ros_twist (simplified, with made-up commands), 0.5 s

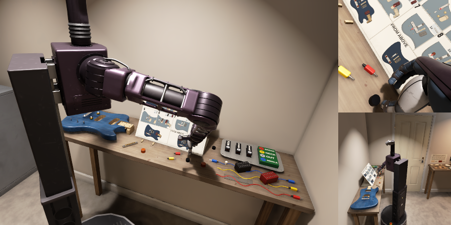R 471 -144 70, 0 0 -100, 53 85 -1, 29, tips 13 19 104, 20 60 106, 5 60 105, -8 34 55, -18 32 50. Base. Camera -73 -720 657, 51 74 -44, 84 -54 7

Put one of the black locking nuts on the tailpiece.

twist: {linear: {x: -0.001, y: 0.000, z: -0.034}, angular: {x: 0.00, y: 0.00, z: 0.00}}
gripper: {position: 0.029}
thumb: {thumb_x: 0.000, thumb_y: 0.000, thumb_z: 0.000}
index: {index_x: 0.000, index_y: 0.000, index_z: 0.000}
middle: {middle_x: 0.000, middle_y: 0.000, middle_z: 0.000}
ring: {ring_x: 0.000, ring_y: 0.000, ring_z: 0.000}
little: {little_x: 0.000, little_y: 0.000, little_z: 0.000}
cmd_vel: {linear: {x: 0.000, y: 0.000}, angular: {z: 0.000}}
